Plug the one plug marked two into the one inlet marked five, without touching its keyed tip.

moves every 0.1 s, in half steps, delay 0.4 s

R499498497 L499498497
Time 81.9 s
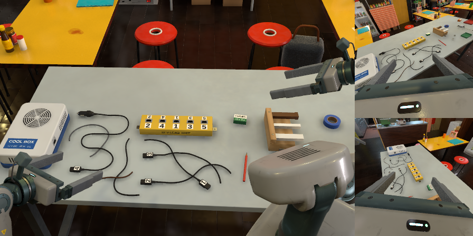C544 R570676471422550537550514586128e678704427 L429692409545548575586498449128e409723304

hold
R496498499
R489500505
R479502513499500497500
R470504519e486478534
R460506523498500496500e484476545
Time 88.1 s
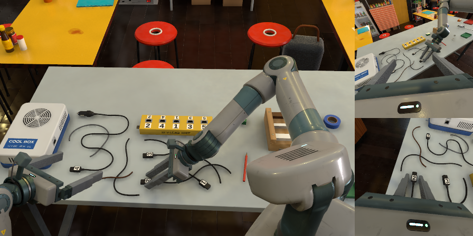C544 R467757443428570502503500600035e579682491 L429692409545548575586498449128e408723303

hold
R501498498500500500480
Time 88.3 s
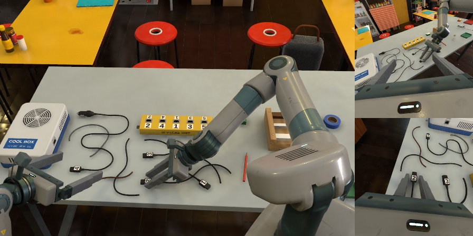C544 R466757444428570502503500600034e579682491 L429692409545548575586498449128e408723303

hold
hold
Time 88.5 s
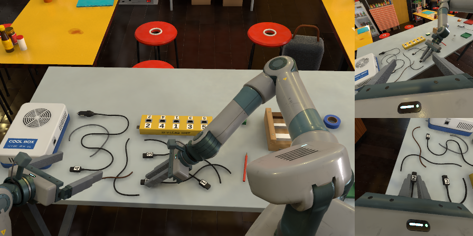C544 R467757443428569503503500600021e579683491 L429692409545548575586498449128e408723303

hold
R497496491
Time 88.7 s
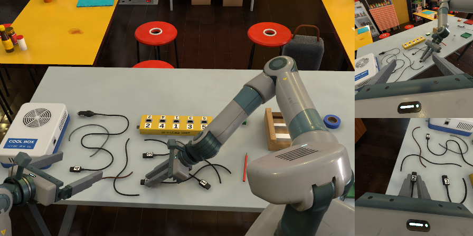C544 R467757443428569503503500600020e579683491 L429692409545548575586498449128e408723303

R494494481
R489496470500498500500
R486494464
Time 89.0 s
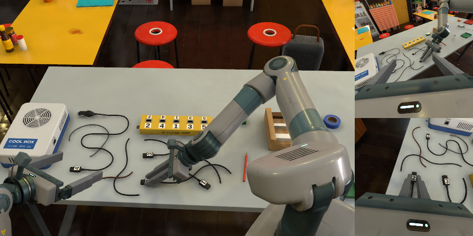C544 R467757443428569503503500600019e579683491 L429692409545548575586498449128e408723303

R487480462500496500500
R488460465e468472497
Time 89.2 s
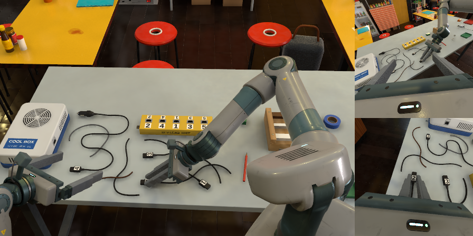C544 R466756443428569503503500600019e578683491 L429692409545548575586498449128e408723303

R490436469500496500500e475452498
R490420472500496500500e479438495
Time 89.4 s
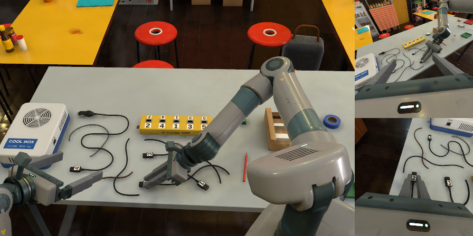C544 R465756440428569502503500600019e576683491 L429692409545548575586498449128e408723303

R491406474500494500500e487424494
R491402474500494500500e490420490
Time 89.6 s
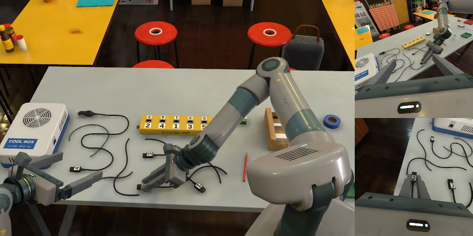C544 R464754437428569501502500600019e573683491 L429692409545548575586498449128e408723303

R491398474500494500500e493416488
R491398474500494500500e495422487
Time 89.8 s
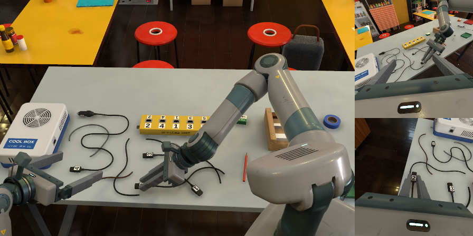C544 R463748434428569501501500600019e570679490 L429692409545548575586498449128e409723303

R492398476500494500500e498420484
R493400478500494500500e502422482
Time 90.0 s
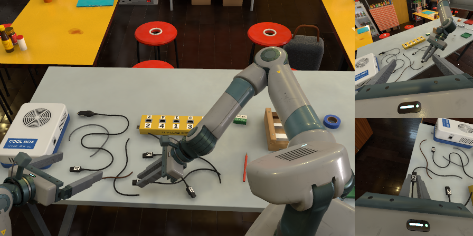C544 R462740432428569499499500600019e569673490 L429692409545548575586498449128e408723303

R499398487499496497500e512422479
R509400501501502496500e523424477
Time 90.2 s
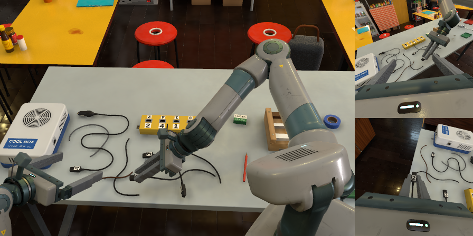C544 R461731430428569498497500600019e569665489 L429692409545548575586498449128e408723303

R529420529500510490500e542436480
R545444555500518483500
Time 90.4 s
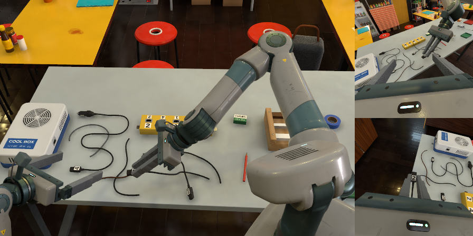C544 R460721428428569497495500600019e568658487 L429692409545548575586498449128e409723303

R550470568499524477500
R549488567498530472500
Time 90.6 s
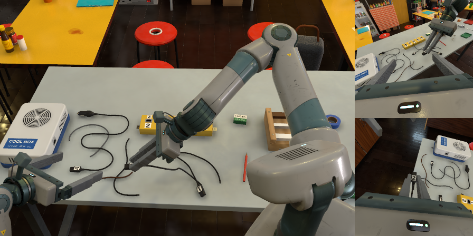C544 R460712427429570496494500600019e569651486 L429692409545548575586498449128e409723303

R545498562497532469500
R543504558495534468500e496468485
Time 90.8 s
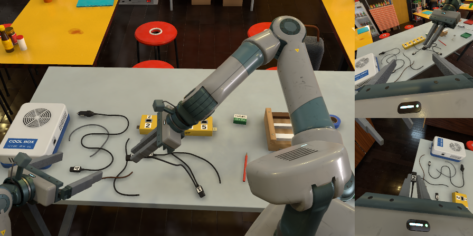C544 R463705430431572499498500600019e573644484 L429692409545548575586498449128e409723303

R539506556495534468500
R539508553494534469500
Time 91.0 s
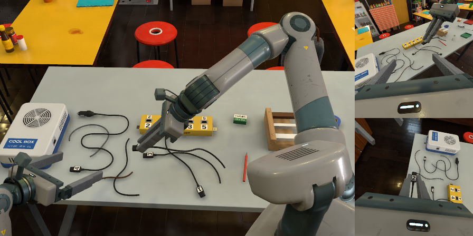C544 R467703436436577503506501600019e578641483 L430692409545548575586498449128e409723303

R539510553491534470500
R537510552490532472500
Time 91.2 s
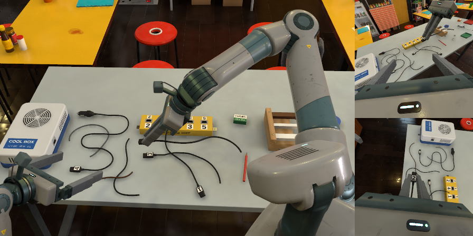C544 R471703442445583508516501599019e580639482 L429692409545548575586498449128e409723303

R536510551488532472500
R537512549488532472500
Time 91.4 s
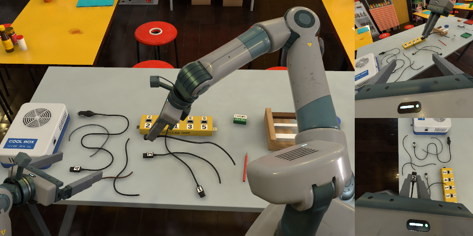C544 R474704448454588512526501596019e580636481 L429692409545548575586498449128e409723303

R537514549485534473500e484500499
R536514546484534474500
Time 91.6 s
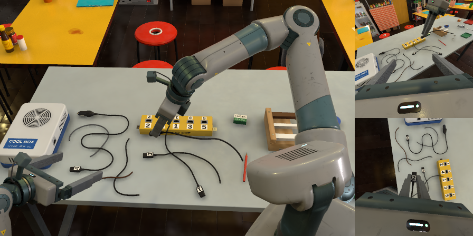C544 R478705452464592513537501593019e579634480 L429692409545548575586498449128e409723303

R536514546482534476500
R534516545482532476500
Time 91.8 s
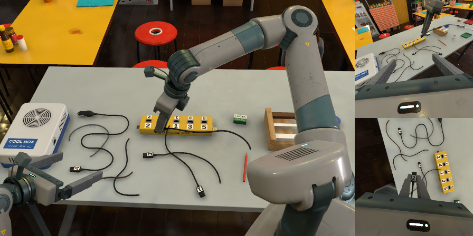C544 R481706457474596513546501589019e578634480 L429692409545548575586498449128e409723303

R536518546481532478500
R534518545479532478500
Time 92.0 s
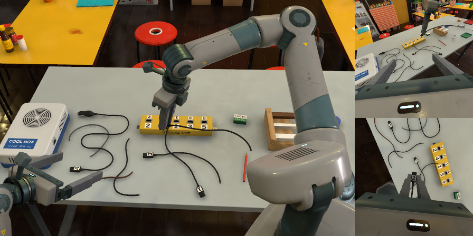C544 R484707462483598510555501583019e577635480 L429692409545548575586498449128e409723303

R536518546477532480500
R536518546477532480500
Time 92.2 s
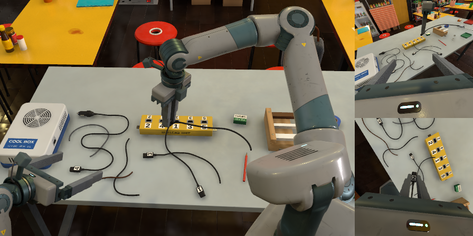C544 R487709466492600505564501577019e576635480 L429692409545548575586498449128e408723303

R536518546476532481500
R534520545475532483500
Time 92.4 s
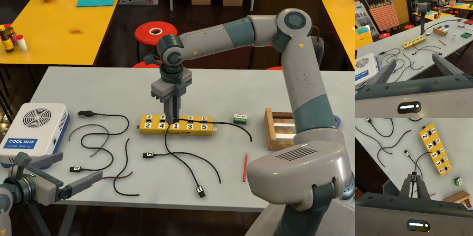C544 R490711471499600500572501570019e575637481 L429692409545548575586498449128e408723303

R536522546474534485500e492530512
R536524546475534488500
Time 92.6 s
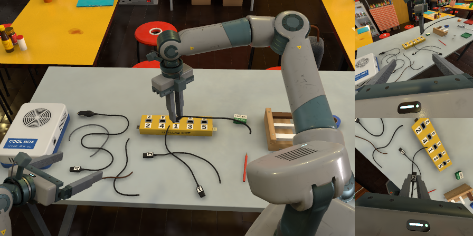C544 R493712475505599491578501562019e575639482 L429692409545548575586498449128e408723303

R536524546473532489500
R538526548473532489500
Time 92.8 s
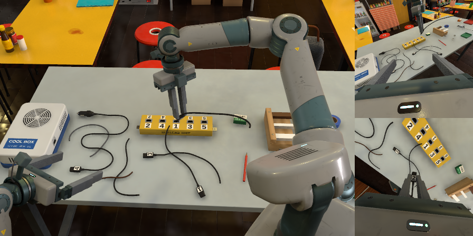C544 R496714480510598483584501553019e575642483 L429692409545548575586498449128e408723303

R537528549472532491500
R537530549471532492500
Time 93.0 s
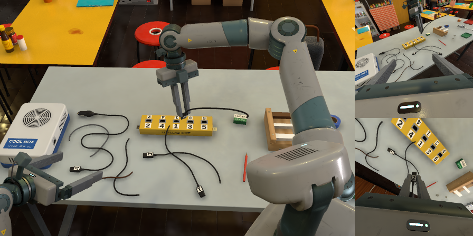C544 R499716484512596473590501544019e575645484 L429692409545548575586498449128e408723303

R539532549472532495500
R539534549472532495500
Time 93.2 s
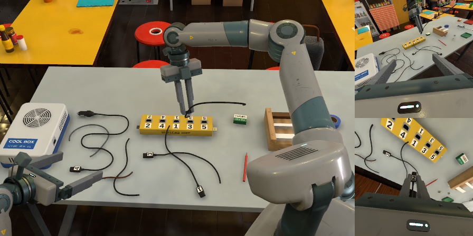C544 R503719489512592464594501534019e575648485 L429692409545548575586498449128e409723303

R537534545475530498500
R534536543477526499500
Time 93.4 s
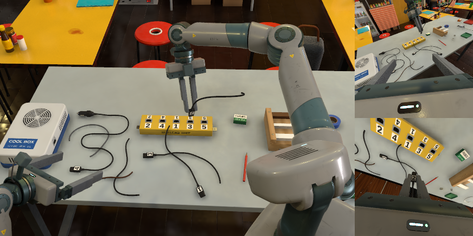C544 R506722494511588454597501524019e575652487 L429692409545548575586498449128e409723303

R532538539481520499500
R530540535486516500500
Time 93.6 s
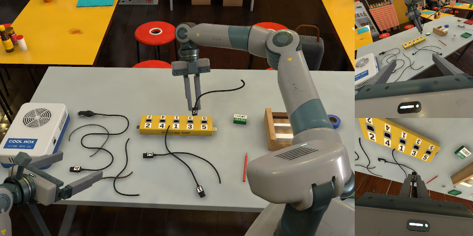C544 R509725498507583445599501514019e576657488 L429692409545548575586498449128e409723303

R522542527491512499500
R517542521496508499500
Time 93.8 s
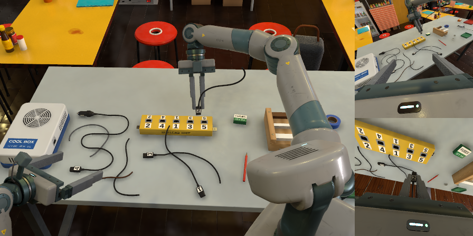C544 R513728503502578438600501504019e576662489 L430692409545548575586498449128e409723303

R511538512
R508530506
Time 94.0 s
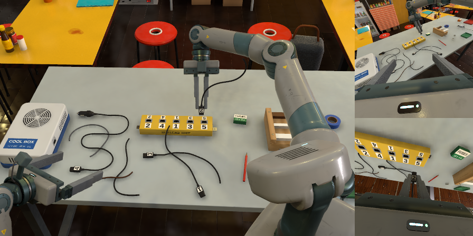C544 R515732507498574433600501498019e575667490 L430692409545548575586498449128e409723303

R504518501500500500500
hold
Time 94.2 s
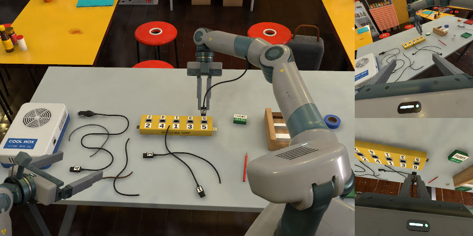C544 R517736510496572431600500494019e574671490 L430692409545548575586498449128e409723303

hold
hold
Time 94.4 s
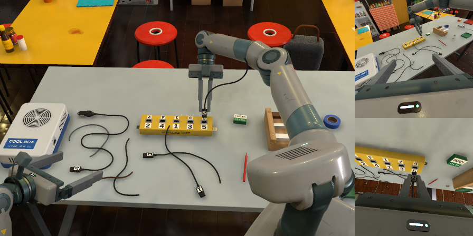C544 R518740511495572431600500493019e572674490 L430692409545548575586498449128e409723303

hold
hold
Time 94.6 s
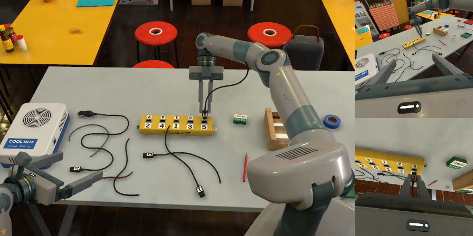C544 R519742511495572431600500493019e572676490 L430692409545548575586498449128e409723303

R501496496
R499496494
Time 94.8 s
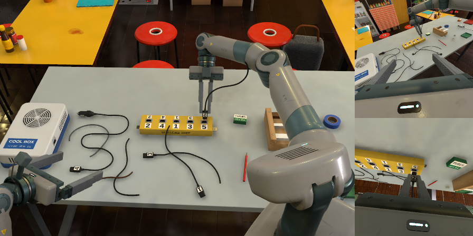C544 R519742511495572430600500493019e572676490 L430692409545548575586498449128e409723303

hold
hold
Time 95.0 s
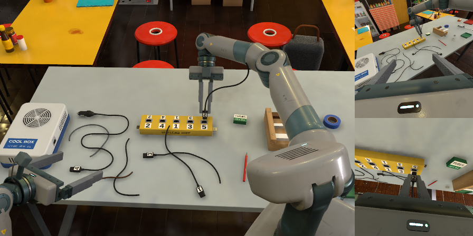C544 R519742511495572431600500493019e572676490 L430692409545548575586498449128e409723303

hold
hold
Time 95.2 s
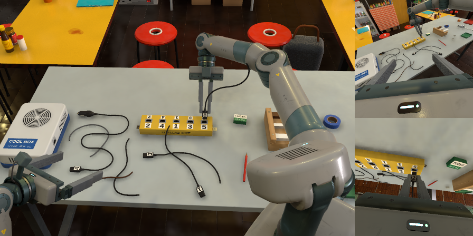C544 R518742511495572431600500493019e572676490 L430692409545548575586498449128e409723303

hold
R502500494
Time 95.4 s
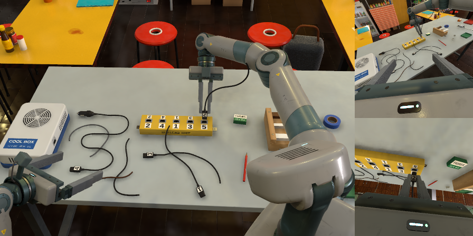C544 R518742511495572431600500493019e572676490 L430692409545548575586498449128e409723303

R501504491498500499500
R500506490
R498508492497500501500
R499508494
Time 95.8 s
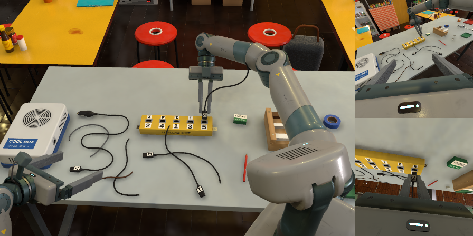C544 R518742511495572431600500493019e572676490 L430692409545548575586498449128e409723303

R501508496
R501506496
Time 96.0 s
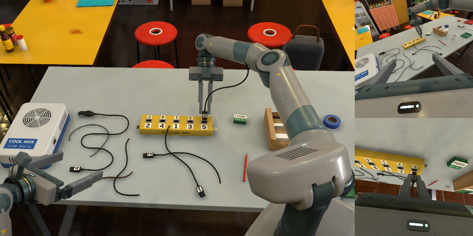C544 R518742511495571430600500493019e572676490 L430692409545548575586498449128e409723303

R501506496
R501508496
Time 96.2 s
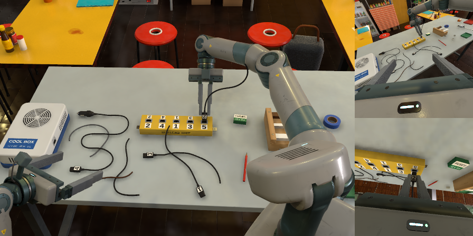C544 R518743510495571430600500493019e572677490 L430692409545548575586498449128e409723303

R501508496
R501510496
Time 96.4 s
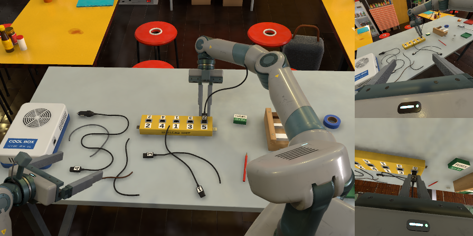C544 R518744510495571429600500493019e571678490 L430692409545548575586498449128e409723303

R501512496
R501514496
